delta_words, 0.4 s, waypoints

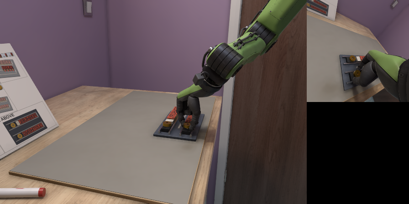R 100 277 689, -1 100 -1, -55 0 83, 11, tips 15 29 124, 15 66 126, 6 44 66, -10 42 59. Base. Camera 320, 0 29 96, 100 0 0

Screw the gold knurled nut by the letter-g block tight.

R right 1 up 1 ccw 23 open 6t500496500i500505500m500500501r500500500 B500500500
